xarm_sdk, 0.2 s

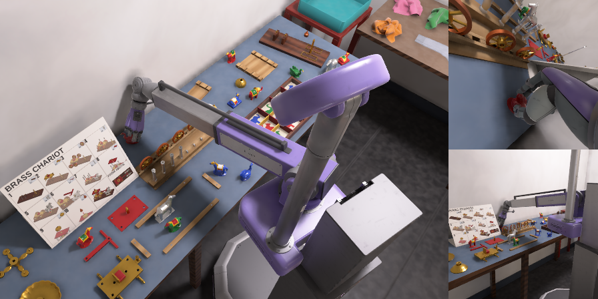R 711 328 41, 14 24 -96, -86 51 0, 24, tips 15 27 122, 24 64 123, 6 67 123, -8 30 72, -16 30 63. Base. Camera -303 625 1405, 45 -35 -82, -55 -83 5
arm.set_servo_cartesian([710.8, 327.8, 40.5, 179.9, 16.4, -120.9])
arm.set_gripper_position(215)
arm.move_thumb(15.0, 26.6, 121.8)
arm.move_index(24.1, 63.6, 122.9)
arm.move_middle(6.1, 66.9, 123.1)
arm.move_ring(-8.3, 29.7, 72.3)
arm.move_little(-15.6, 29.6, 62.7)
base.move(0.0, 0.0, 0.0)

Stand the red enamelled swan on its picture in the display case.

arm.set_servo_cartesian([710.7, 327.7, 44.3, 179.9, 16.3, -120.9])
arm.set_gripper_position(81)
arm.move_thumb(17.0, 48.1, 114.1)
arm.move_index(21.7, 52.0, 120.1)
arm.move_middle(5.3, 55.1, 118.8)
arm.move_ring(-8.6, 29.9, 71.8)
arm.move_little(-14.6, 29.8, 63.6)
base.move(0.0, 0.1, 0.0)
